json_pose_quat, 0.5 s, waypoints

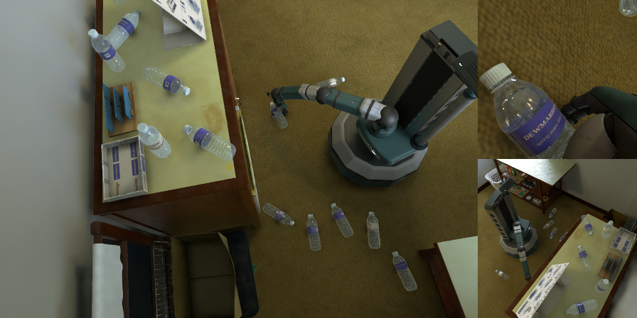R 424 -502 39, 50 19 -84, -86 3 -51, 77, tips 15 2 124, 22 95 125, 5 92 125. Base. Camera 922 438 2001, -5 -36 -93, -90 42 -12
{"arm": {"position": [0.424, -0.502, 0.039], "rotation": [0.255, -0.686, 0.671, -0.116], "gripper": 0.077, "thumb": [0.015, 0.002, 0.124], "index": [0.022, 0.095, 0.125], "middle": [0.005, 0.092, 0.125]}, "base": [0.000, 0.000, 0.000]}

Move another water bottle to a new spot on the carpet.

{"arm": {"position": [0.421, -0.502, 0.033], "rotation": [0.256, -0.688, 0.669, -0.117], "gripper": 0.063, "thumb": [0.015, 0.008, 0.124], "index": [0.021, 0.084, 0.125], "middle": [0.004, 0.091, 0.125]}, "base": [0.000, 0.000, 0.001]}
